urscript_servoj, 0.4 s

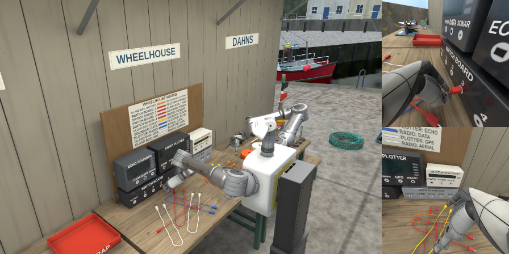R joints 88 108 -95 131 -115 42 -89, 492 -351 253, 18 38 -91, 91 -43 0, 71, tips 9 -10 133, 17 108 136, 7 47 81, -11 44 71. L joints 90 13 -114 58 -117 79 0, 753 78 45, 64 0 -77, 0 -100 0, 0, tips 17 -40 133, 18 -59 134, 7 -47 79, -11 -44 70. Torso joints 784. Base. Camera -456 1143 1168, 62 -69 -38, -75 -66 -3
servoj([1.5425, 1.8929, -1.6506, 2.2859, -2.0147, 0.7250, -1.5560]) # right
rq_move(80) # right
set_thumb([0.009, -0.010, 0.133]) # right
set_index([0.017, 0.108, 0.136]) # right
set_middle([0.007, 0.047, 0.081]) # right
set_ring([-0.011, 0.044, 0.071]) # right
servoj([1.5708, 0.2252, -1.9958, 1.0083, -2.0499, 1.3779, 0.0065]) # left
rq_move(255) # left
set_thumb([0.017, -0.040, 0.133]) # left
set_index([0.018, -0.059, 0.134]) # left
set_middle([0.007, -0.047, 0.079]) # left
set_ring([-0.011, -0.044, 0.070]) # left
set_torso([0.784])
set_base([0.000, 0.000, 0.0000])

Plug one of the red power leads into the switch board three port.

servoj([1.5422, 1.8907, -1.6509, 2.2838, -2.0147, 0.7250, -1.5558]) # right
rq_move(79) # right
set_index([0.017, 0.112, 0.134]) # right
set_middle([0.007, 0.047, 0.080]) # right
servoj([1.5594, 0.2125, -1.9909, 0.9534, -2.0499, 1.3615, -0.0299]) # left
set_thumb([0.019, -0.060, 0.126]) # left
set_index([0.021, -0.040, 0.126]) # left
set_middle([0.007, -0.047, 0.076]) # left
set_ring([-0.011, -0.043, 0.068]) # left
